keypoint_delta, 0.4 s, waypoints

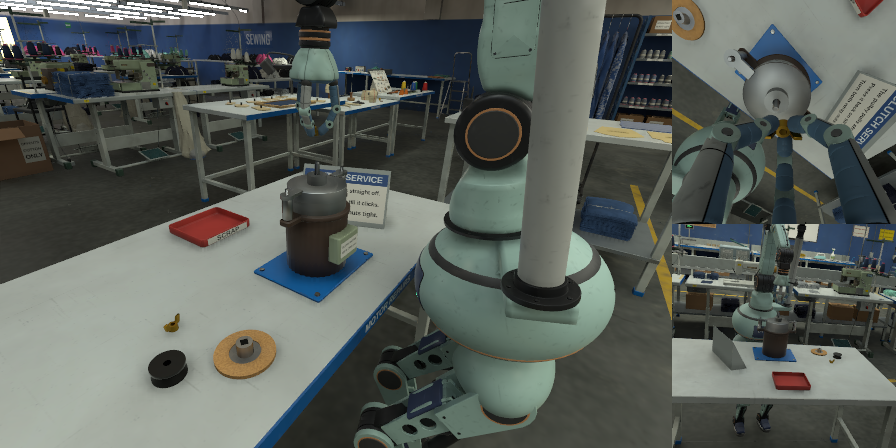R -42 140 744, -1 100 1, 32 0 95, 13, tips 0 -15 147, 11 7 147, -13 8 147. Base. Camera 467, 1 44 90, 100 -3 0

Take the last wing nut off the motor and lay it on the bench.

R407528394505500510497501486t500514493i484491490m518488488 B500500500
